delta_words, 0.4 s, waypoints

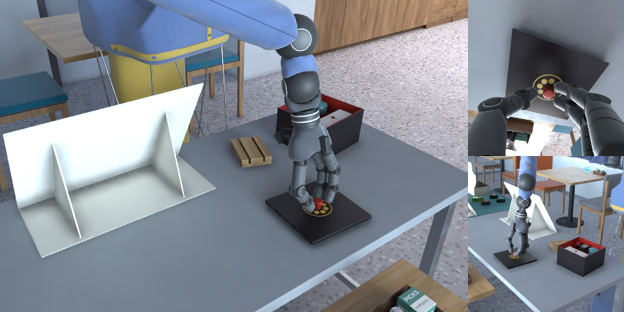R 186 610 825, 18 97 -17, 69 0 72, 30, tips 0 -27 176, 15 25 178, -15 26 178. Camera 653, 0 52 85, 100 0 0

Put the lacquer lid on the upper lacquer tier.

R right 1 down 3 tipaway 0 close 4t500504500i500496500m500496500
